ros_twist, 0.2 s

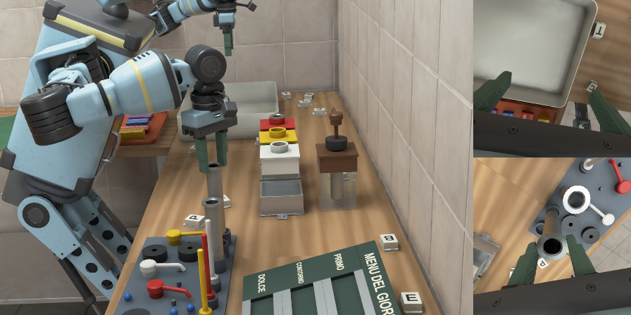R 375 -503 219, 0 0 -100, -69 -72 0, 40. L 383 404 291, 0 0 -100, -2 -100 0, 110. Base. Camera 481 -1792 684, -4 94 -33, 100 2 -6

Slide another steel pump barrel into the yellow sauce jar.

right_twist: {linear: {x: 0.008, y: 0.137, z: 0.131}, angular: {x: 0.00, y: 0.00, z: 0.32}}
right_gripper: {position: 0.030}
left_twist: {linear: {x: 0.000, y: 0.000, z: 0.000}, angular: {x: 0.00, y: 0.00, z: 0.00}}
left_gripper: {position: 0.110}
cmd_vel: {linear: {x: 0.000, y: 0.000}, angular: {z: 0.00}}
